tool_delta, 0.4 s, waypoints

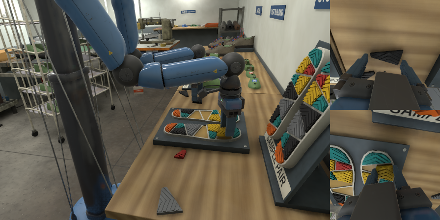R 197 383 664, 0 100 0, 6 0 -100, 46. L 150 412 1081, 0 100 0, -39 0 -92, 94. Base. Camera 432, -2 41 91, 100 5 0

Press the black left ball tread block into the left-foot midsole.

R500500502500501499489 L500500500500500500500 B500500500
